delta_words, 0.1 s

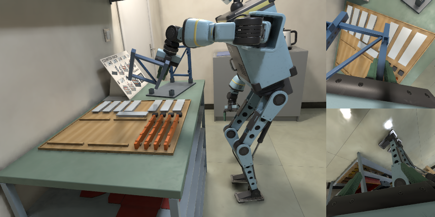R 501 817 1711, -18 83 -53, 74 -23 -63, 110. L -34 233 1043, -41 90 10, 91 42 -1, 18. Base. Camera 1271, -4 36 93, 99 10 0

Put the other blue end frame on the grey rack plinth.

R right 0 tipaway 0 L up 1 tipaway 0 close 18 B502488509
